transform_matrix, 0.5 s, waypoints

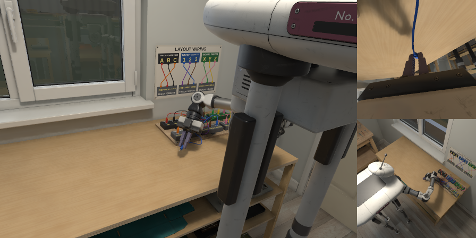R 641 -51 71, -32 52 -79, -85 -53 0, 11. Base. Camera -133 454 616, 78 -47 -41, -49 -87 7
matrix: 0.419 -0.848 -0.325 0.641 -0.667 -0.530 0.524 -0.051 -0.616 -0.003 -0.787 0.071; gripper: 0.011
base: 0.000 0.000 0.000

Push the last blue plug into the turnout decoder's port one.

matrix: 0.519 -0.854 -0.022 0.786 -0.854 -0.520 0.037 -0.160 -0.043 -0.001 -0.999 0.142; gripper: 0.000
